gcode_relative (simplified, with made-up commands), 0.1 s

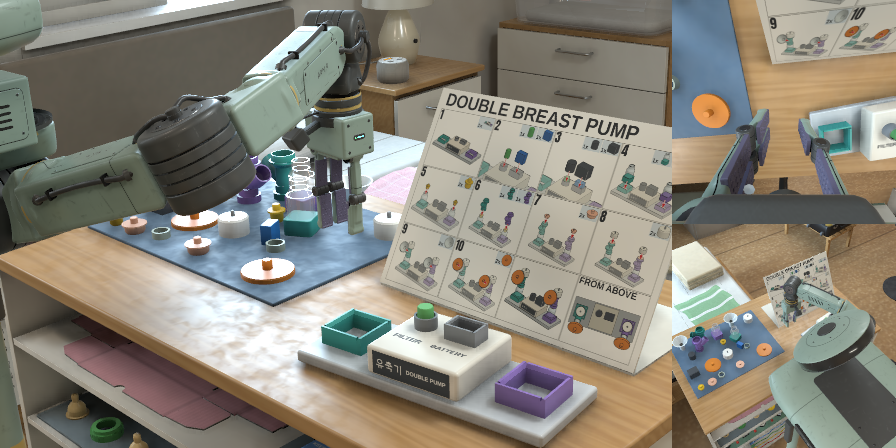R 601 -203 136, 0 0 -100, -11 -99 0, 37. Base. Camera -326 -1173 634, 64 68 -35, 71 -70 -5

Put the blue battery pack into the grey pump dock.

G91 G1 X8.0 Y23.4 Z-0.1 A-0.3 B-0.5 C2.9 S37.4
